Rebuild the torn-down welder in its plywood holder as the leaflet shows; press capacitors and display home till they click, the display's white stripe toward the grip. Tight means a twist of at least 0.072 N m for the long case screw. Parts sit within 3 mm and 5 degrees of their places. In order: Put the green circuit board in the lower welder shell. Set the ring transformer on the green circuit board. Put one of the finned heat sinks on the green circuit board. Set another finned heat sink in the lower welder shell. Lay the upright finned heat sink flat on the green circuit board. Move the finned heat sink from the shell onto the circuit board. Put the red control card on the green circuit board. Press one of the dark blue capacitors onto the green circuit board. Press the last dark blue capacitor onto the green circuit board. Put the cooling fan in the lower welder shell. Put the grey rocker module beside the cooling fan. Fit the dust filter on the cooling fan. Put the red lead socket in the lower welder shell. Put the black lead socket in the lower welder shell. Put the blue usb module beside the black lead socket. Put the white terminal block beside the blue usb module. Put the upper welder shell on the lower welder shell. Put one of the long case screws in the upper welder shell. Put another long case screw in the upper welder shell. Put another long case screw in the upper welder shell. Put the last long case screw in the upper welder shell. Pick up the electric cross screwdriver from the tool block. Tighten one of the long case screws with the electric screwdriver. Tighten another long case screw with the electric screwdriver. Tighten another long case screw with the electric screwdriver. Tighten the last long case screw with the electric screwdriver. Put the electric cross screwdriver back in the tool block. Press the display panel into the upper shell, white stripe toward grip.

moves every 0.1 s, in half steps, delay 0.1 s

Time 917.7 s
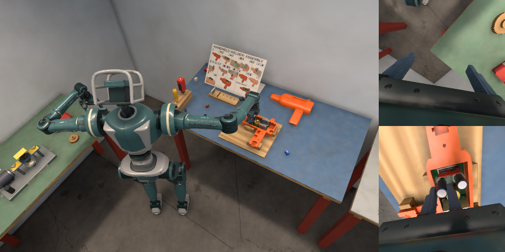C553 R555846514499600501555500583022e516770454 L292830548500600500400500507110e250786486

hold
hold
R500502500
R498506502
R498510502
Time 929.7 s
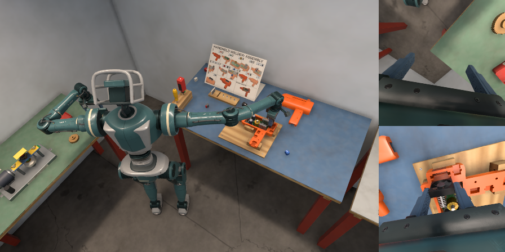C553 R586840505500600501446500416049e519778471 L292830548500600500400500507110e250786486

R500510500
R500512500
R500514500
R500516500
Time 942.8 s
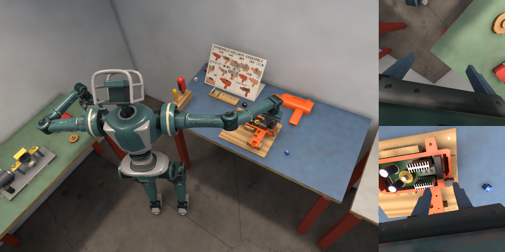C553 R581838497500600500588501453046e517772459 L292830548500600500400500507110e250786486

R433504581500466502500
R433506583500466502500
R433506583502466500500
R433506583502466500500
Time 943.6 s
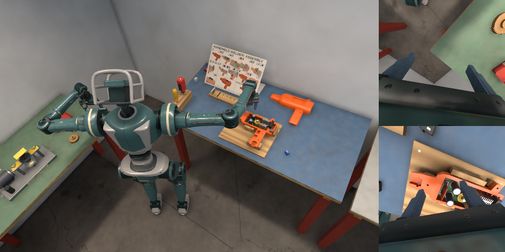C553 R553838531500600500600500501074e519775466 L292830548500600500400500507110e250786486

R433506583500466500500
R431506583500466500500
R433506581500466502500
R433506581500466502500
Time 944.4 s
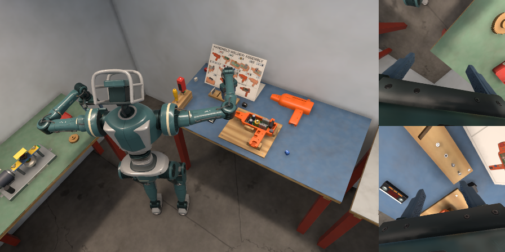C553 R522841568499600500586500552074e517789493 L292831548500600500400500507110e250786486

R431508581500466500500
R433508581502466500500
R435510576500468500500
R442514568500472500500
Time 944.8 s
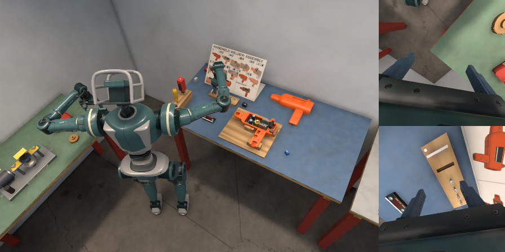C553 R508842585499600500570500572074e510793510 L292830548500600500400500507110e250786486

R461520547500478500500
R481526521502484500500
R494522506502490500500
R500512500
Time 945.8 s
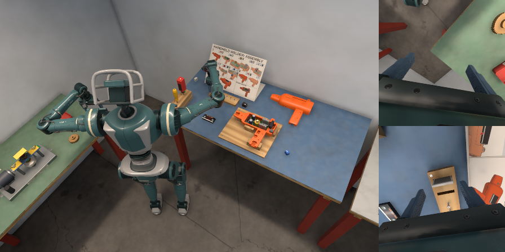C553 R499847596500600500555500584074e503796520 L292830548500600500400500507110e250786486

R504520502
R504520502
R502516502
R500516500
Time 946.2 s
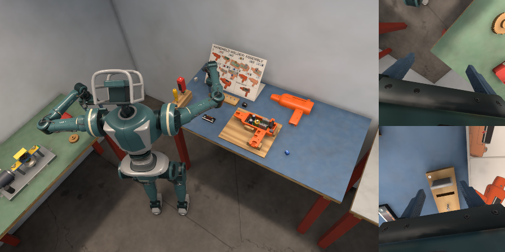C553 R499850596500600500555500584074e503797521 L292830548500600500400500507110e250786486

R500518498
hold
hold
hold
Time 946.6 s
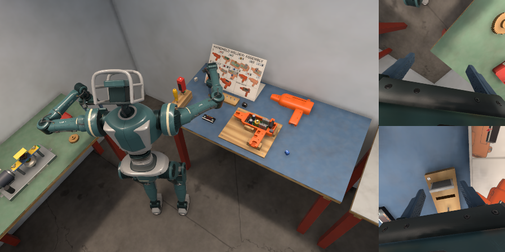C553 R499854596500600500555500584074e503798521 L292830548500600500400500507110e250786486

R500500502500500500460
R500500500500500500460
R500500500500500500460
R500500500500502500460
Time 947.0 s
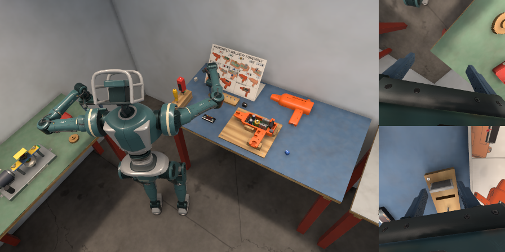C553 R499854596500600500555500584059e502798521 L292830548500600500400500507110e250786486

R500500500500500500460
R500500500500500500490
R500500500500500500490
R500500500500500500490
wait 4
R500490500 L500488500
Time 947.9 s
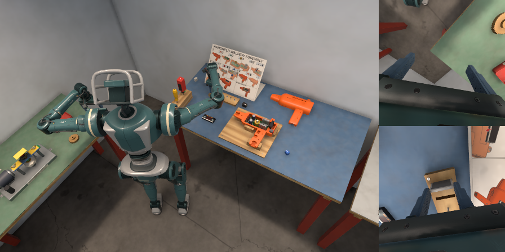C553 R499854596500600500555500584049e503798521 L292830548500600500400500507110e250786486

R500478500 L500470500
R500456500 L498444500
R502438500 L498420498
R500420500 L498404498
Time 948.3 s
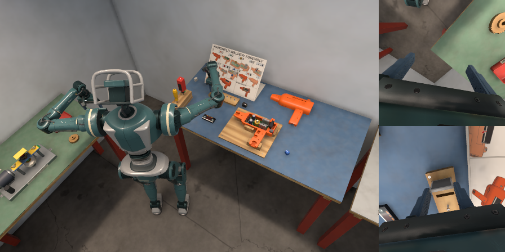C553 R499849596500600500555500584049e503797521 L292824548500600500400500507110e250785487

R498416500 L498402500
R500434500 L498424500
R500456500 L500446500
R500468500 L500458500
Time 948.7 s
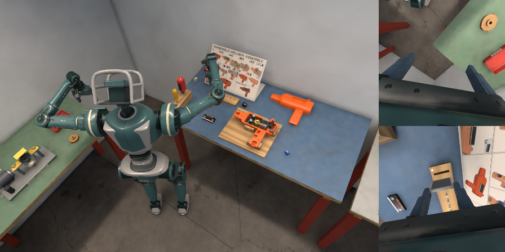C553 R499834596500600501555500584049e504791522 L292806548500600501400500507110e250779492

R500470502 L500462500
R500472500e500492504 L498464500e503476508
R498474500e500488502 L500468500e504472502
R498482500 L500476500e504472500
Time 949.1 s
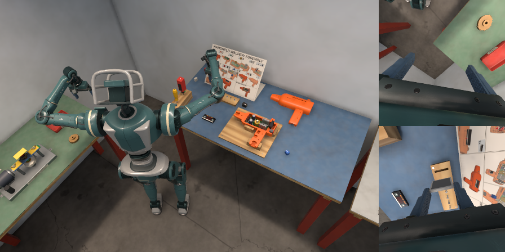C553 R500827596500600500555500584049e503788523 L292797548500600500400500507110e251775494

Le502486498
hold
hold
hold
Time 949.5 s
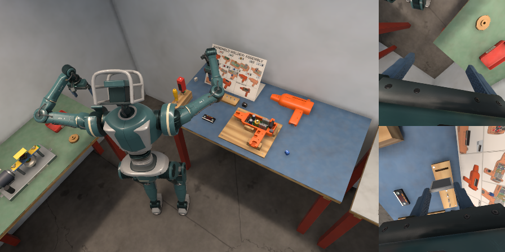C553 R499824596500600500555500584049e503787523 L292793548500600500400500507110e251772494

B500499498
B500496492
B500492482
L502498500 B500489473
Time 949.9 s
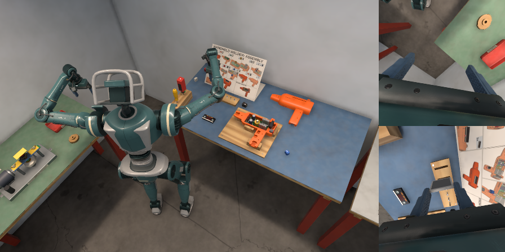C553 R502823594500600500556500583049e504787522 L294793549500600500400500509110e252772495

R504502500 B499485464
B499481456
B499478448
B499476441
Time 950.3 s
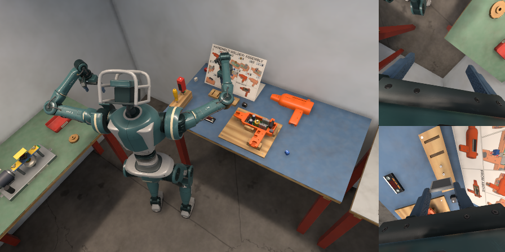C553 R520823581500600500564500577049e516787508 L308793557500600500402500518110e262772508

B498473434
B498470429
B498468425
B498467422
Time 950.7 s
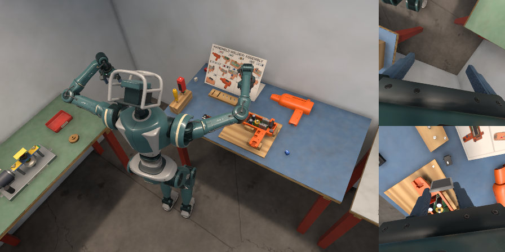C553 R555824546500600500579500561049e532787480 L343793569500600500408500539110e283772528

L500500500 B497466419
L502500499500500500500 B497466418
B497466418
L497500500 B498466419
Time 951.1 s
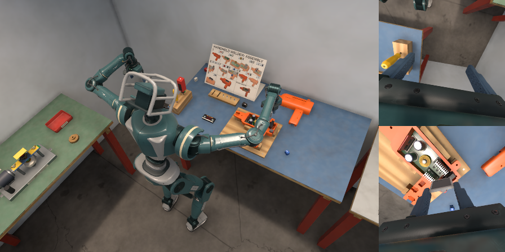C553 R583824500500600500592500540049e546787442 L383793573500600500420500560110e315772548

B498467421
B498469425
B498470427
B498472433
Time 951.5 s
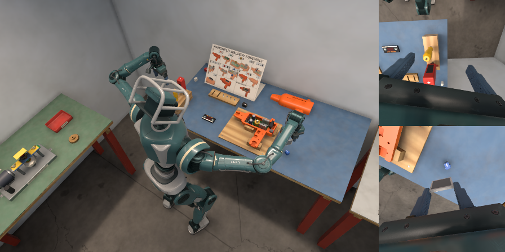C553 R598824456500600500598500520049e549787402 L418793569500600500435500576110e351772559

B498474438
B499478446
B499481453
B500484461
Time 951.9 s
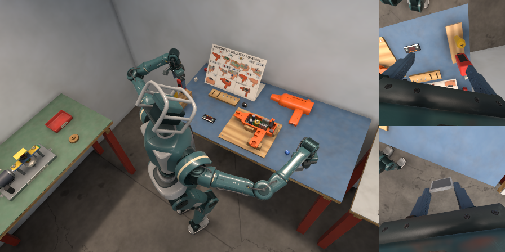C553 R604824410500600501600500500049e545787370 L450793558500600500451500587110e379772562

B500487470
B500491480
B500495488
B503500496
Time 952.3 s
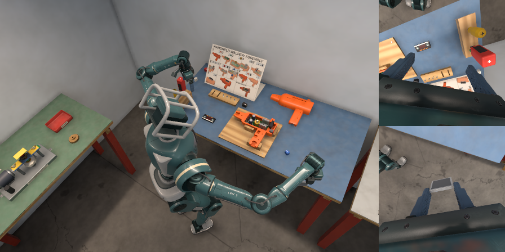C553 R603824392500600501600500492049e541787355 L462793552500600500459500591110e394772562

B512507500
B526515501
B538522500
B546527500
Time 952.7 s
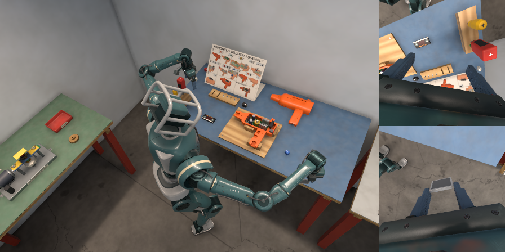C553 R608823398500600501600500492049e544787358 L466793558500600500459500591110e399772566

B548528500
L500500500 B543525500
B533518499
B519511499
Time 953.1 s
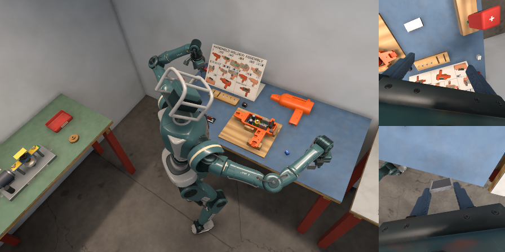C553 R621824417500600500600500492049e557787377 L480793577500600500459500591110e412772585

hold
hold
hold
hold
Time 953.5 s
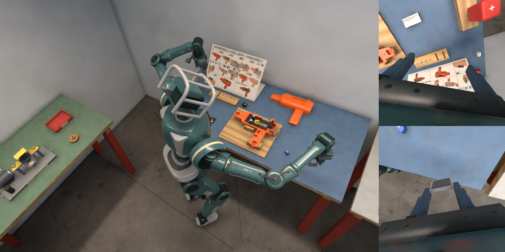C553 R622823419500600500600500491049e560787382 L482793579500600500459500591110e415772589

hold
hold
hold
hold
R497500512500496500500
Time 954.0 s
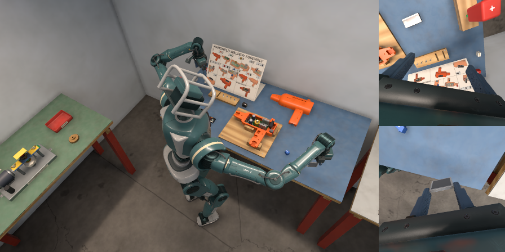C553 R623824419500600500600500491049e560787381 L482793579500600500459500591110e415772589

R490500526500490500500
R480500548500482500500
R474500567500474500500
R470500585500470500500
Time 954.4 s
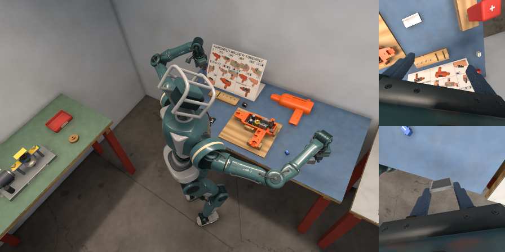C553 R621824425500600500600500499049e561787383 L482793580500600500459500591110e415772589

R466502592500468500500
R466500594502466501500
R464500593502464501500
R464500593500464500500
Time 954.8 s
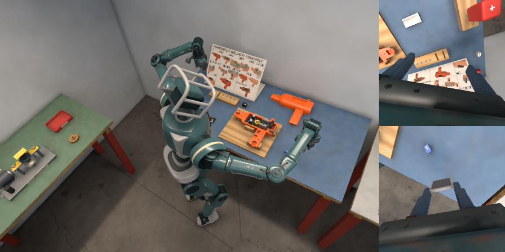C553 R613824444500600500597500522049e564788391 L482793580500600500459500591110e415772589

R464500593500466500500e513490554
R466500592500466500500e510486555
R466500592502466501500e509488561
R464502593502466501500
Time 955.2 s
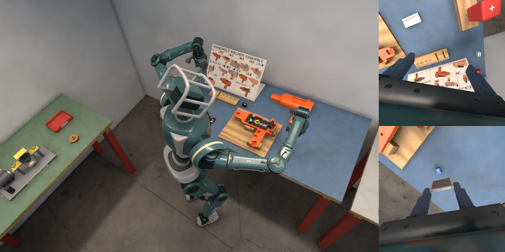C553 R607824461500600500590500544049e566787402 L482793580500600500459500591110e415772589

R464502593500466500500
R464502593500466500500
R465502590500466500500
R470508581501470498500
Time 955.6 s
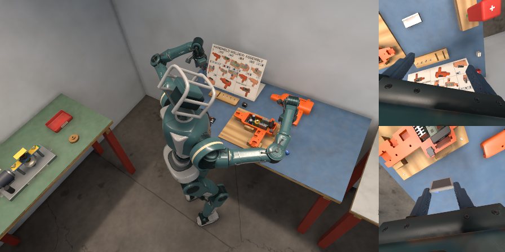C553 R599824482500600500575500566049e567786418 L482793580500600500459500591110e415772589

R476514566501474498500
R485520537502482501500
R494524513502488501500
R499518502500494500500
